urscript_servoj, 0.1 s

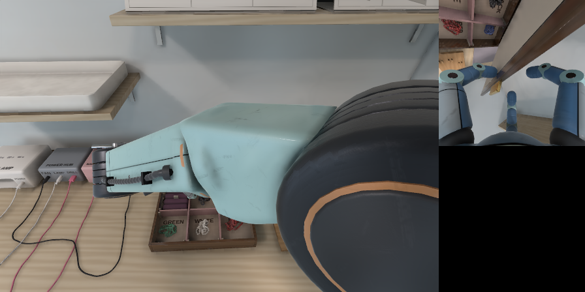R joints -46 15 101 -66 73 91, 469 194 1004, 58 -54 -61, 72 -2 70, 54, tips 0 -35 136, 30 17 135, -30 17 136. Torso joints 146. Base. Head -8 39. Camera 68 198 1407, 76 -11 -64, -14 -99 0
servoj([-0.7979, 0.2594, 1.7677, -1.1484, 1.2681, 1.5948])
rq_move(159)
set_thumb([0.000, -0.035, 0.136])
set_index([0.030, 0.017, 0.135])
set_middle([-0.030, 0.017, 0.136])
set_torso([0.146])
set_base([0.000, 0.000, 0.0000])
set_head([-0.1380, 0.6894])

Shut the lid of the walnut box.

servoj([-0.8483, 0.3277, 1.7549, -1.0978, 1.4295, 1.7435])
rq_move(160)
set_index([0.029, 0.017, 0.135])
set_base([0.000, 0.000, 0.0001])
set_head([-0.1381, 0.6872])
